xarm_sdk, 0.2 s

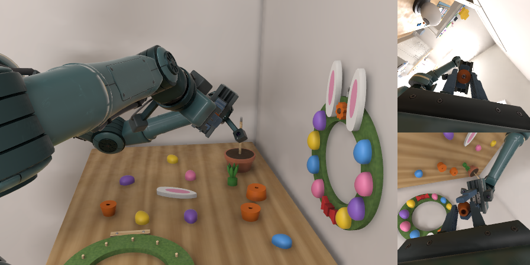R 500 -99 1106, 60 59 -54, -44 81 39, 28. L 509 -91 1101, -38 -91 16, 57 -10 82, 29. Base. Camera 290 -760 1317, 26 91 -33, 96 -28 0
right.set_servo_cartesian([500.0, -99.2, 1106.1, 143.8, 48.4, -179.9])
right.set_gripper_position(220)
left.set_servo_cartesian([508.8, -90.8, 1101.4, 78.7, 33.7, -29.2])
left.set_gripper_position(227)
base.move(0.0, 0.0, 0.0)

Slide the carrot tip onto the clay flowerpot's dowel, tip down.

right.set_servo_cartesian([499.5, -99.1, 1105.5, 143.8, 48.3, -179.9])
right.set_gripper_position(203)
left.set_servo_cartesian([508.7, -90.8, 1101.2, 78.3, 33.8, -29.5])
left.set_gripper_position(185)
base.move(-0.1, 0.0, 0.0)
